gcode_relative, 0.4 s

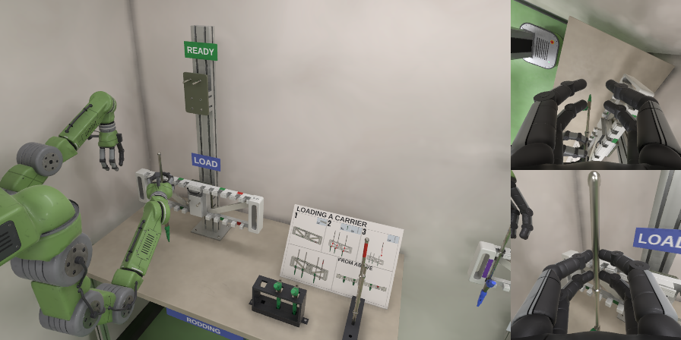R 712 2 370, 85 53 -2, 53 -85 1, 5, tips 18 -10 147, 18 11 146, -18 11 146, -18 -11 146. L 674 196 408, 0 0 -100, 94 34 0, 27, tips 18 22 147, 18 -21 147, -18 -21 147, -18 21 147. Base. Camera -299 -796 1056, 83 33 -46, 38 -93 2

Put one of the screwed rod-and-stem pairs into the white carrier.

T1 G91 G1 X41.9 Y-6.1 Z0.0 A0.0 B0.0 C0.0 S0.0
T2 G91 G1 X0.6 Y-1.2 Z-0.1 A0.0 B0.0 C0.0 S26.8
